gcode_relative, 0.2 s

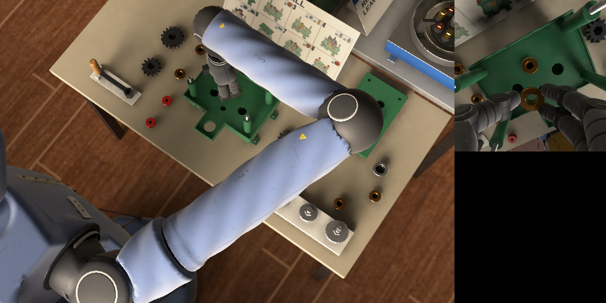R 666 -52 956, -1 0 -100, -51 -86 0, 25, tips 0 -25 176, 15 24 177, -15 23 178. Base. Camera 196 -504 2509, 19 20 -96, 59 -81 -5

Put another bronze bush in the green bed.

G91 G1 X-2.2 Y23.1 Z-35.6 A-0.1 B-0.1 C1.9 S10.9
